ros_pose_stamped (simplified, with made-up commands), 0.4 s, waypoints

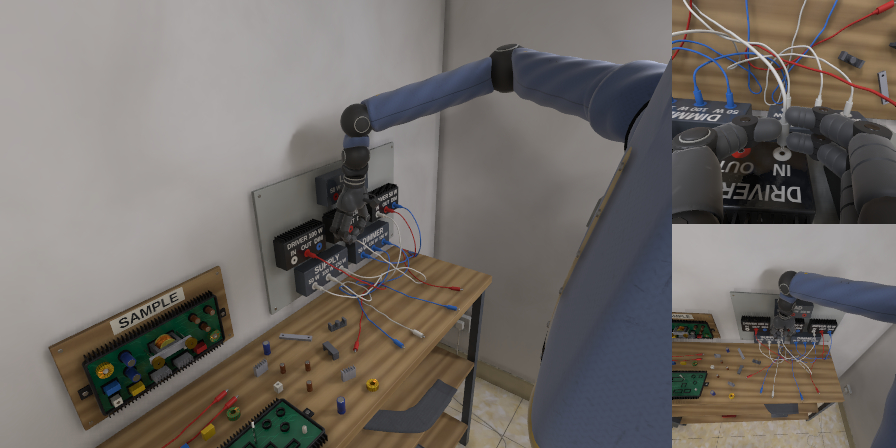R 796 -326 216, 12 -1 -99, 2 100 -1, 3, tips 0 -14 159, 15 10 160, -15 13 161. Base. Camera 113 538 750, 60 -70 -40, -77 -63 -6
pose: {position: {x: 0.7959, y: -0.3264, z: 0.2164}, orientation: {x: 0.009, y: 0.998, z: -0.005, w: 0.060}}
gripper: {position: 0.0031}
thumb: {thumb_x: 0.0000, thumb_y: -0.0139, thumb_z: 0.1593}
index: {index_x: 0.0152, index_y: 0.0101, index_z: 0.1604}
middle: {middle_x: -0.0152, middle_y: 0.0132, middle_z: 0.1609}
base: {forward: 0.0000, left: 0.0000, turn_left: 0.000}

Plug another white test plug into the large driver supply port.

pose: {position: {x: 0.8044, y: -0.3258, z: 0.2158}, orientation: {x: 0.007, y: 0.998, z: -0.004, w: 0.060}}
gripper: {position: 0.0004}
thumb: {thumb_x: 0.0000, thumb_y: 0.0056, thumb_z: 0.1458}
index: {index_x: 0.0152, index_y: -0.0058, index_z: 0.1505}
middle: {middle_x: -0.0152, middle_y: -0.0048, middle_z: 0.1509}
base: {forward: -0.0001, left: 0.0000, turn_left: 0.000}
